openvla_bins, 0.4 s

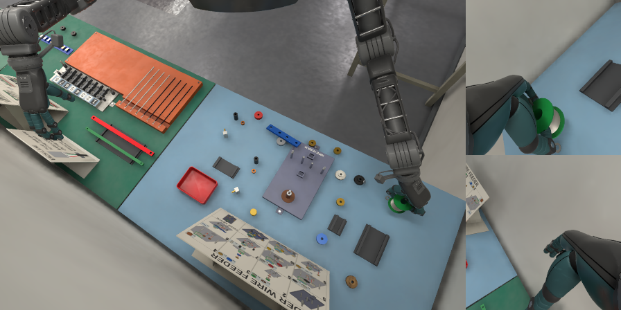R -450 -102 711, 10 40 91, -6 92 -40, 96, tips 15 -12 123, 21 106 124, 4 106 125, -13 107 122. L 545 156 869, 10 41 91, -67 -65 37, 22, tips 17 -22 107, 17 -73 107, 6 -44 66, -10 -42 57. Base. Camera 974, -10 -40 -91

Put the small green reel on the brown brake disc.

128 128 128 128 128 128 255 128 128 128 128 128 128 128 128 128 128 128 128 51 116 126 128 128 128 18 128 128 128 128 129 128 128 128 126 128 127 128 128 128 128
